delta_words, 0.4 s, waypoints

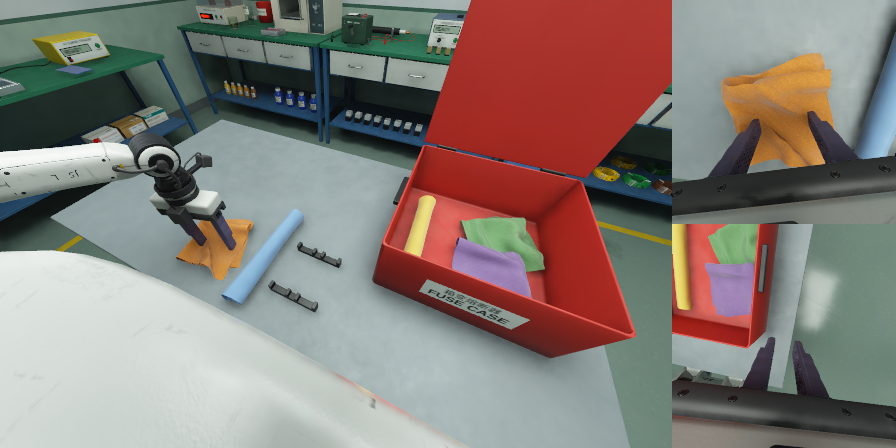R 530 220 96, -12 99 5, 90 13 -42, 28. L -314 479 342, 0 100 0, 99 0 -16, 74. Base. Head 25 50. Camera 1297, 0 76 64, 100 0 0

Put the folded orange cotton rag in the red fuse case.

R right 0 L left 3 down 2 near 4 cw 1 open 1 B500500500
